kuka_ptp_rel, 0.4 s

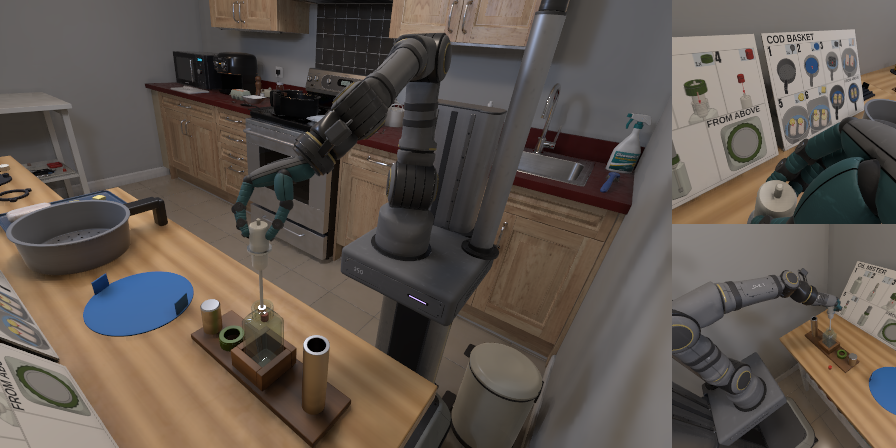R joints -32 -12 -23 119 -51 39 114, 501 -9 268, 50 26 -82, 45 -89 0, 20, tips 13 23 104, 18 54 105, 3 56 105. Torso joints 579. Base. Camera 770 317 500, -72 -53 -46, -62 78 7

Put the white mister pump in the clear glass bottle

PTP_REL {A1 3.35, A2 5.05, A3 1.77, A4 6.64, A5 -11.53, A6 -8.13, A7 14.95}
GRIP(4.5)
